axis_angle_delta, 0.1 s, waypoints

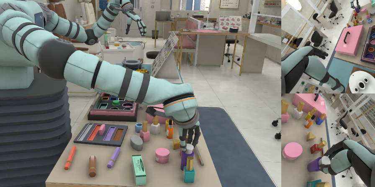R 535 -504 78, 0 0 -100, 77 64 0, 23, tips 13 22 104, 18 57 106, 3 58 105. L 515 204 309, 0 0 -100, -71 70 0, 81, tips 13 10 103, 18 -89 104, 3 -90 105. Base. Camera 268 -1072 466, 20 91 -35, 98 -21 2

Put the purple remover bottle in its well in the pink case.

right position: 0.0 0.2 4.6; rotation: -0.27 0.96 -0.06 0.2; gripper: 0.9; thumb: 0.1 1.3 -0.3; index: -0.1 -0.7 -0.1; middle: 0.0 -0.5 -0.2
left position: 0.2 -0.1 0.0; rotation: -0.11 -0.87 0.48 0.1
